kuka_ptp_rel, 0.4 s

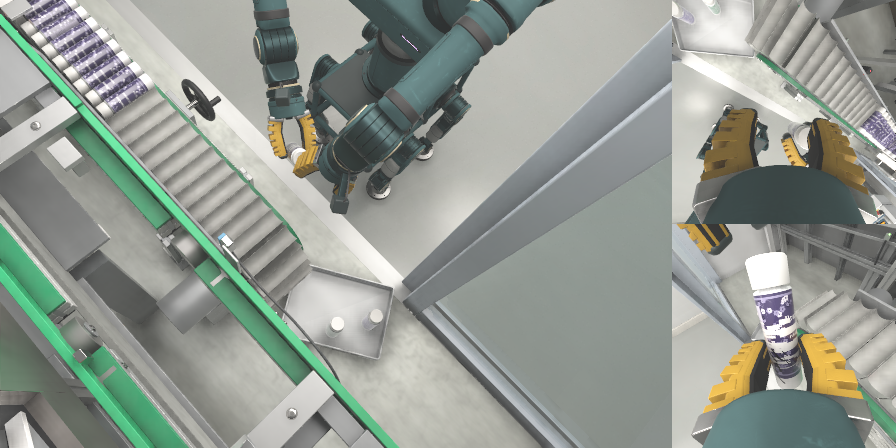R joints -6 53 18 101 -57 -11 8, 609 150 416, 41 74 -53, 87 -50 -2, 31. L joints 5 33 -2 84 -3 52 22, 638 249 495, 19 -25 -95, 46 -83 31, 54. Torso joints 106. Camera 949 476 1359, -29 -16 -94, -71 69 10

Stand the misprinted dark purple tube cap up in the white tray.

R: PTP_REL {A1 -0.47, A2 0.28, A3 -0.03, A4 0.06, A5 0.83, A6 -1.06, A7 -1.74}
R: GRIP(25.5)
L: PTP_REL {A1 -0.92, A2 -0.57, A3 1.78, A4 -0.64, A5 1.43, A6 2.49, A7 -0.46}
L: GRIP(52.7)
